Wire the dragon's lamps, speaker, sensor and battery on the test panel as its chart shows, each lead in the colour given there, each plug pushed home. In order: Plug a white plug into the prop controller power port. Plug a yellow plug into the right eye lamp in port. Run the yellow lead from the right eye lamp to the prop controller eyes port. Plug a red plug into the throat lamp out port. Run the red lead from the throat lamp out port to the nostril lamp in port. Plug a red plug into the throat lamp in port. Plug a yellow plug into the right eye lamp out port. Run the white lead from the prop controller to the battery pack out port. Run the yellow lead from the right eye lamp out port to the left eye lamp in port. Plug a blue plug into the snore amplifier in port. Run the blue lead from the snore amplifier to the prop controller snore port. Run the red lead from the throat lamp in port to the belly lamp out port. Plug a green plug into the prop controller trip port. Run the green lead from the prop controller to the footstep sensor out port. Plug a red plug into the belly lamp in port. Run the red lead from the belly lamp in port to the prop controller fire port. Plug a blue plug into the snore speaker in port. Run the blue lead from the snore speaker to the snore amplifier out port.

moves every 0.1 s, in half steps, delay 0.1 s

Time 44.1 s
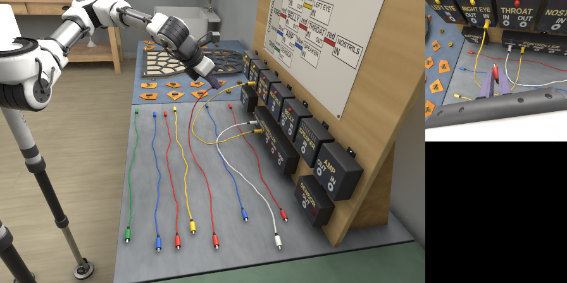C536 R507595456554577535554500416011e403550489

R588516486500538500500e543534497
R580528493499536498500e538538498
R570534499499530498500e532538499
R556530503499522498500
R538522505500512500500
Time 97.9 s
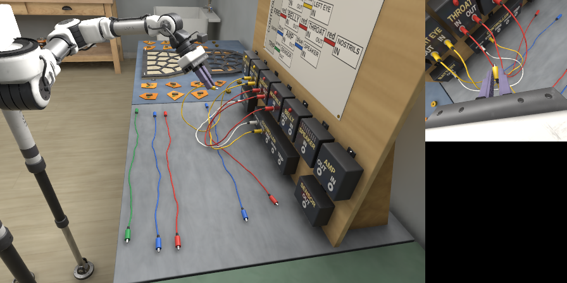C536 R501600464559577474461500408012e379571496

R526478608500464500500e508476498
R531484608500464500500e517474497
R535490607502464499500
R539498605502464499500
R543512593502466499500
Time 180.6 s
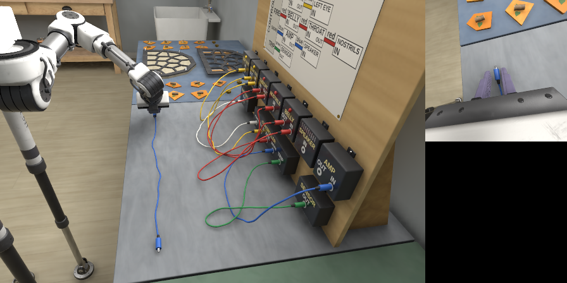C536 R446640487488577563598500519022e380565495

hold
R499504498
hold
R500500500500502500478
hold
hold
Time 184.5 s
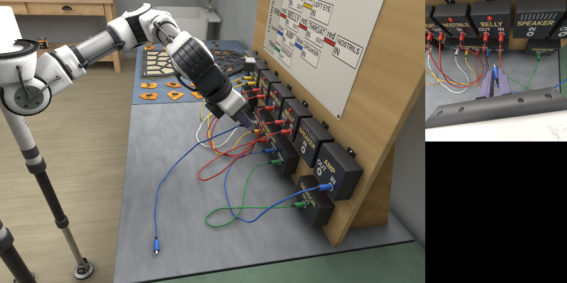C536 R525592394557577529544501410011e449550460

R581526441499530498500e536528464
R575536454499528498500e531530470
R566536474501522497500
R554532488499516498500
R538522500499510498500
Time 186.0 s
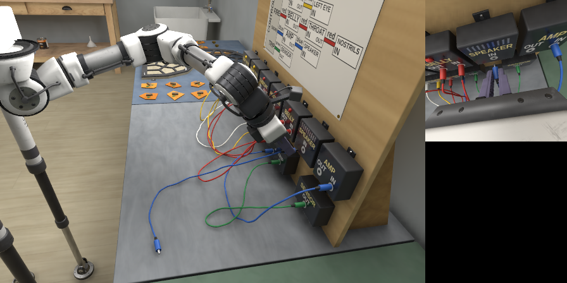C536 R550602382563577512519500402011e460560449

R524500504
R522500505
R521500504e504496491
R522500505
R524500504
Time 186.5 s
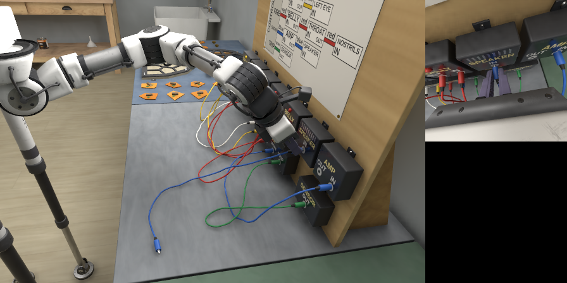C536 R554602383562577512519500402011e461561447

R522500505
hold
R517502504
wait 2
R510502501
R503502501500500496511
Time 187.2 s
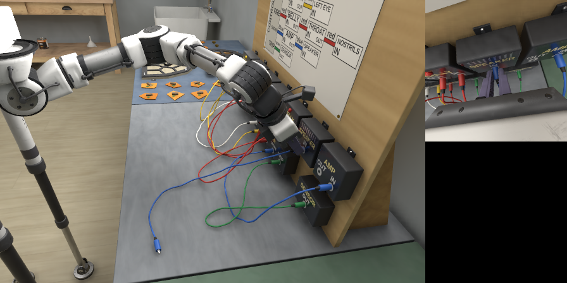C536 R555602383562578512519500402011e462561446

hold
R503502501
R503502501
hold
hold
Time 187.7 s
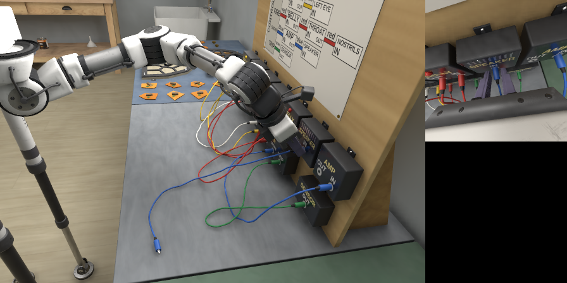C536 R555602383563577512519500402022e462561446

R498498501
R493492500
R486482497500502500500
R469466491500508500500
R449454486500516500500e476472529
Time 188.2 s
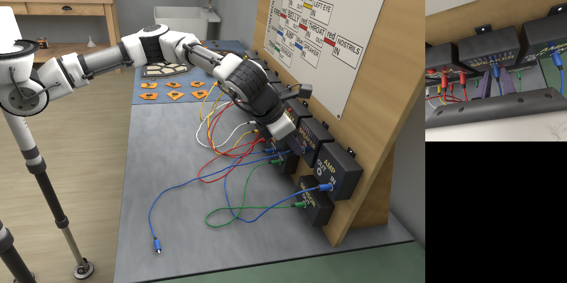C536 R553600383563577512518500402022e461560447

R426450482500526500500e465468543
R411454477500534500500e460478553
R402464471500540500500e458488554
R399474466500542500500e460496550
R398486459501542502500e466504544
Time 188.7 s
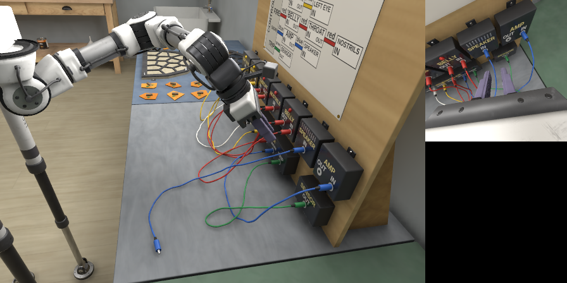C536 R533588377564576494492500400022e452554458

R398496457501542502500e473508536
R401510453500542500500e478518532
R402522452500540500500e485526526
R405536448499540503500e492532521
R411544447499542503500e498538515
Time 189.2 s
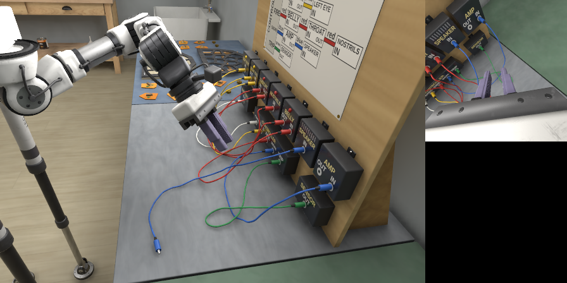C536 R507590366559576473457501410022e446557467

R417554445498542501500e502540511
R423562446500542500500
R428568448500542500500
R432574450501542502500
R437580452501540502500e515552493
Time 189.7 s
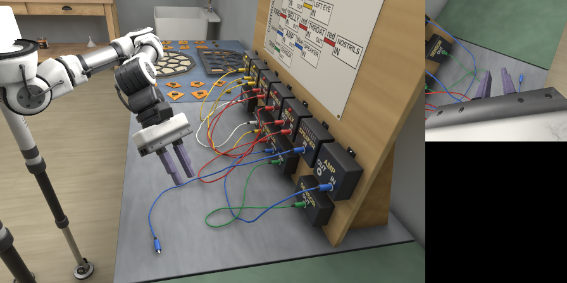C536 R487605353544576453427500431022e446568469

R443584453500540500500e514552492
R453584458500538500500e512552493
R463578466500534500500
R478562479500526500500
R485540488500518500500
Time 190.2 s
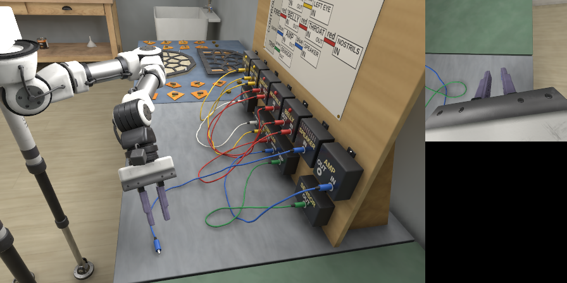C536 R474625342527577442409500458022e450581467

R495520496
hold
R500500500
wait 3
R500516500
R498536501e498512501
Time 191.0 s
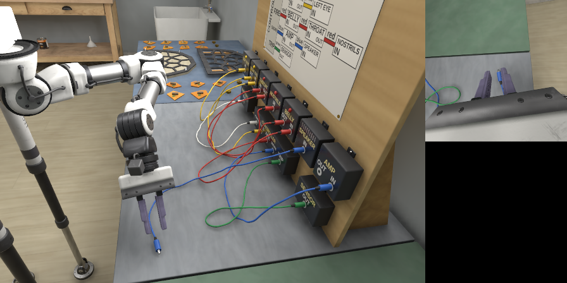C536 R473629341524577440407500463022e450585467

R497552502e495528503
R497558502e496532500
R497546499e497528499
R497530499e499518498
R500512500e498510501
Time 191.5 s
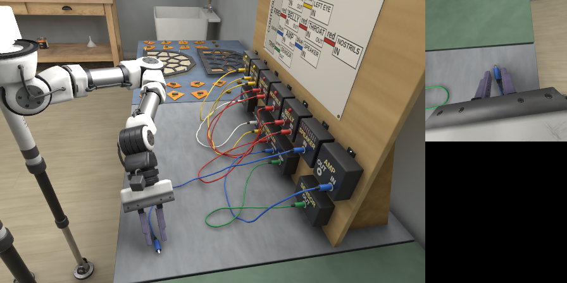C536 R472640341524576440407500463022e449591467

hold
hold
R500500500501500502478
hold
hold
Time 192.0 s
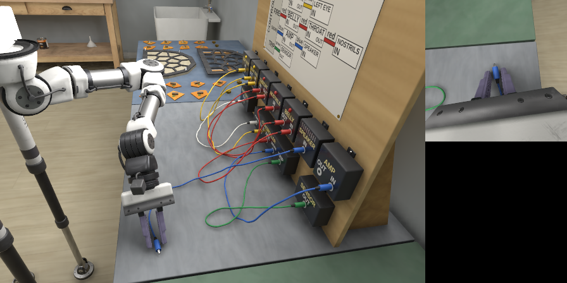C536 R472642341523577440407500463022e449592467

hold
hold
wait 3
R500490500
R503480501500498500500
R515462505500490500500
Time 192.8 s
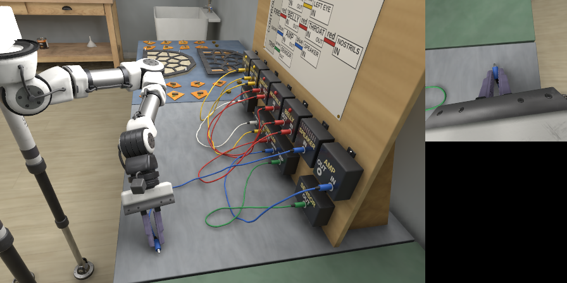C536 R472641341523577440407500463011e449592466

R527450509500480500500
R543444513500472500500
R556446515499466498500
R565448519499462498500e512472488
R568452519500462500500e513470490
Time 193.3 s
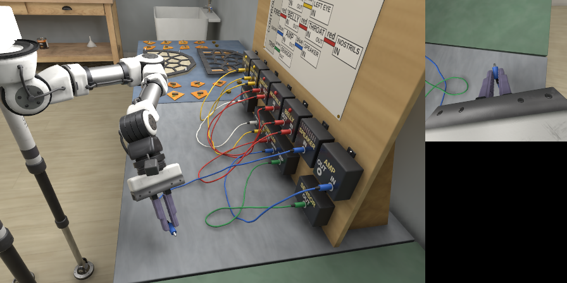C536 R481630344534577446415500447011e451587466

R569452521500462500500e515468486
R571454520500462500500e516472481
R571460520500460500500e519476477
R574458521499460498500e518470475
R574462521499462498500e518472472
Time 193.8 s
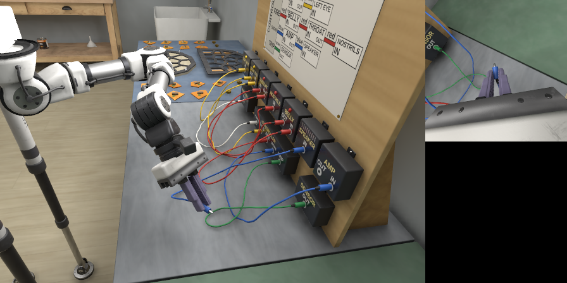C536 R500617349551577462441500419011e454579461

R574460521500462500500e521472469
R575462522500462500500e520468467
R574466521502462499500
R576468521502462499500
R578470520499462498500
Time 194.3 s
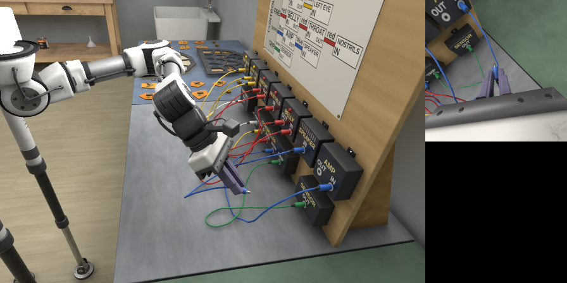C536 R520607355561577481471500404011e459572454

R579476522499462498500e521478457
R578478520500462500500e522478451
R578482520500462500500e523484446
R577490519500464500500e522490444
R572494517501470497500e517492452
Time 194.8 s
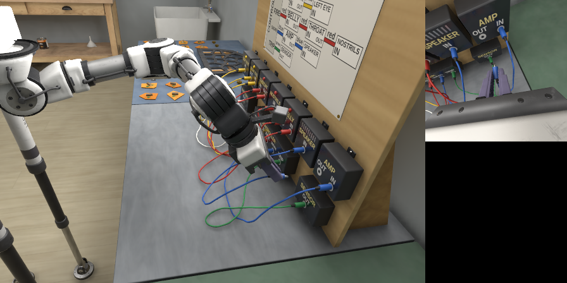C536 R540602360564577503504500400011e465567442

R561498515501476497500e514496458
R543502509500486500500
R526502505500494500500
R514500503
hold
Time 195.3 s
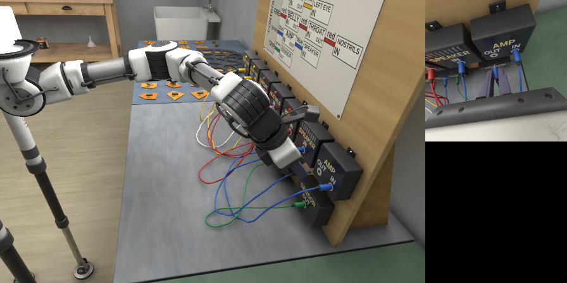C536 R552602362563577512519500402011e468567432

hold
hold
hold
hold
hold
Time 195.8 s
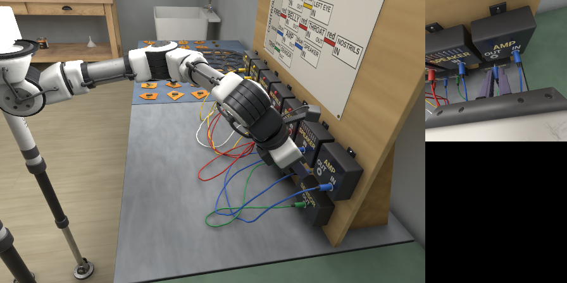C536 R552602363563577512519500402011e468567432

hold
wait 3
R504500500
R509500499
R516500500
R520500502
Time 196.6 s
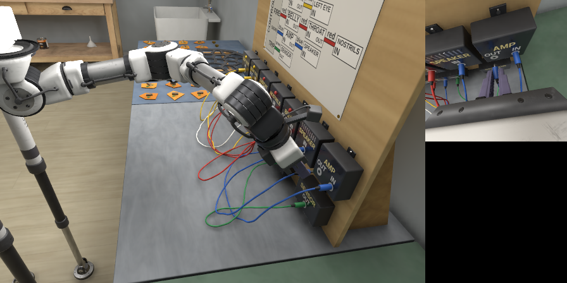C536 R553602362563577512519500402011e468567432

R524500504
R521500504
R521500504
R522500505
R524500504
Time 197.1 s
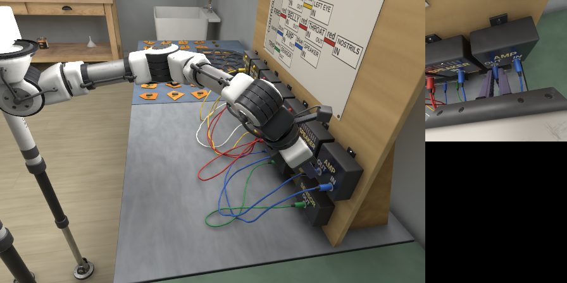C536 R558602363562577512519500402011e469568429

R522500505
R517502504
hold
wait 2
R508502502
R503502501500500496511
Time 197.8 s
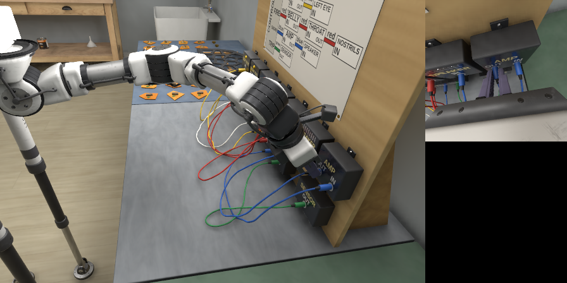C536 R559601363561578512519500402011e470568428

Re497494507
R503502501
hold
R500500500
R494492499
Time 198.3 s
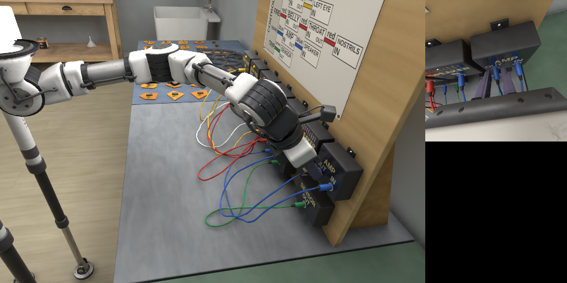C536 R559602363563577512519500402022e469567429

R487484498
R476470496
R463458492500500500506
R442452486
R424460483500500500511e488470519
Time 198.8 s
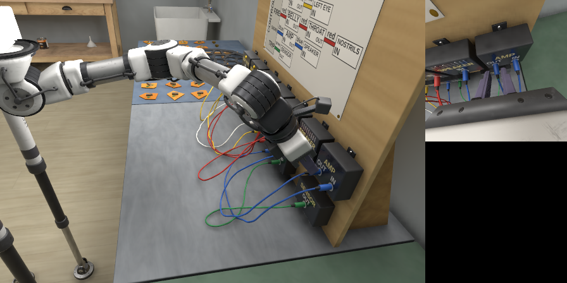C536 R555596362563577512519500402022e469564430

R410474483e488474522
R401492481500500500514e489484521
R399508480e491492520
R399518477501500502506e496498512
R400526479e499502506
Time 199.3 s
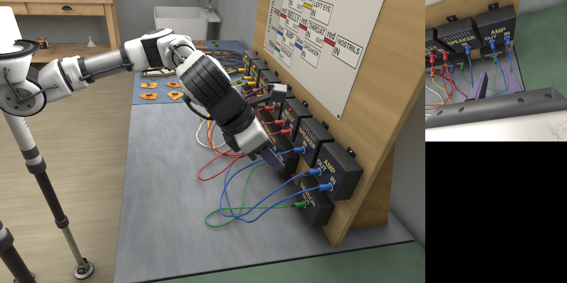C536 R534591358564576512519500402038e466559436

R400532479499500503504e501506502
R407536482e502508499
R417534483e500494493
R438528486e500492493
R460518492e500492493
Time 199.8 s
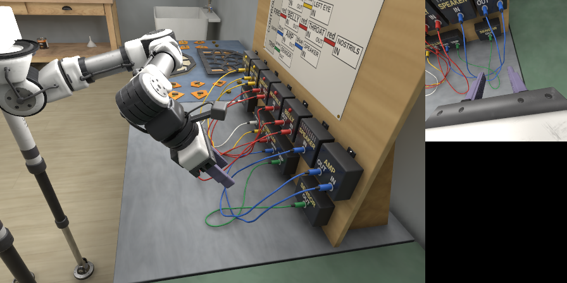C536 R510597354563576512519500402048e465560436

R481510495e501500494
hold
R500500500500500500500
hold
R500500500
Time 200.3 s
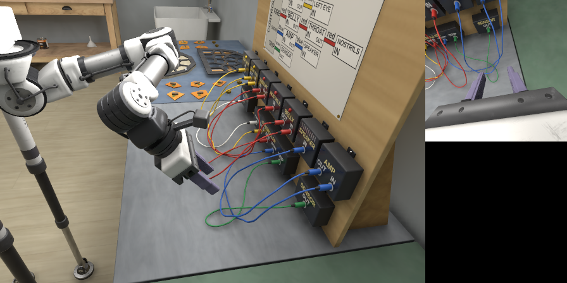C536 R503601352563577512519500402048e466559436

hold
hold
hold
hold
hold
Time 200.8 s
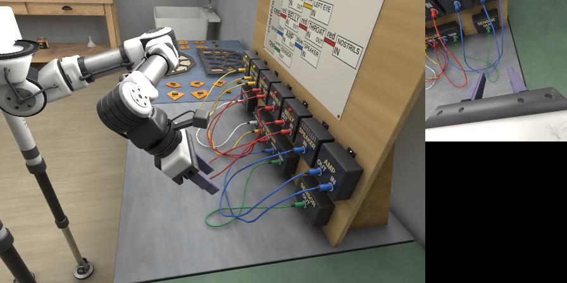C536 R503601352563577512519500402048e466559435

done
